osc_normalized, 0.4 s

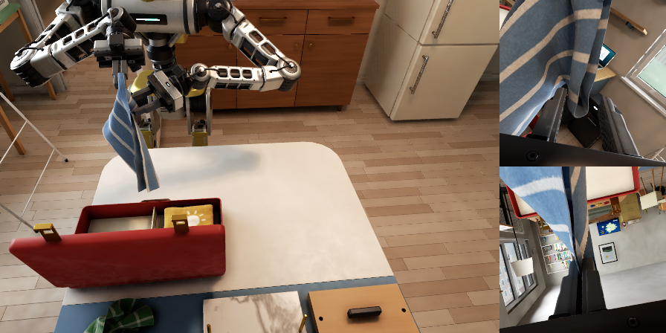R 497 19 439, 93 18 -31, -19 98 0, 2. L 434 14 334, 62 -77 -11, -72 -62 31, 36. Base. Camera 1200 312 841, -73 2 -68, 0 100 3

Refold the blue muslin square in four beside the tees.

[0.000, 0.000, 0.000, 0.000, 0.000, 0.000, 1.00, -0.003, -0.002, 0.000, 0.000, 0.000, 0.000, 0.59, 0.000, 0.000, 0.000]
